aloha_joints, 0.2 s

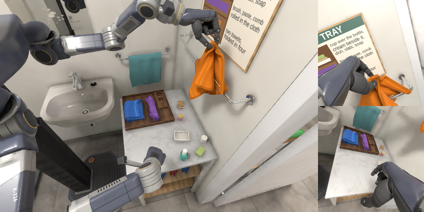R joints 73 69 -96 87 105 -64 -51, 443 -260 182, -15 9 -99, 50 87 0, 47, tips 15 4 125, 15 89 125, 7 43 74, -10 40 66, -22 39 59. L joints -8 99 -50 48 30 -65 49, 714 -96 620, 48 -31 -82, -87 -1 -50, 0, tips 16 -35 124, 16 -54 125, 7 -45 63, -10 -43 56, -22 -42 51. Torso joints 699. Base. Camera 429 -530 850, 15 66 -74, 97 -23 -1
[-0.137, 1.723, -0.866, 0.829, 0.519, -1.139, 0.855, 0.00, 0.016, -0.035, 0.124, 0.016, -0.054, 0.125, 0.007, -0.045, 0.063, -0.010, -0.043, 0.056, -0.022, -0.042, 0.051, 1.268, 1.212, -1.684, 1.513, 1.827, -1.112, -0.888, 0.48, 0.015, 0.004, 0.125, 0.015, 0.089, 0.125, 0.007, 0.043, 0.074, -0.010, 0.040, 0.066, -0.022, 0.039, 0.059, 0.699, 0.000, 0.000, 0.000]

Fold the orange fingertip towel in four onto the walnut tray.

[-0.094, 1.765, -0.856, 0.885, 0.525, -1.195, 0.832, 0.00, 0.016, -0.045, 0.121, 0.018, -0.043, 0.121, 0.007, -0.045, 0.063, -0.010, -0.043, 0.056, -0.021, -0.041, 0.052, 1.268, 1.211, -1.685, 1.513, 1.826, -1.111, -0.889, 0.48, 0.015, 0.005, 0.125, 0.015, 0.089, 0.125, 0.007, 0.043, 0.074, -0.010, 0.040, 0.066, -0.021, 0.039, 0.059, 0.700, 0.000, 0.000, 0.000]
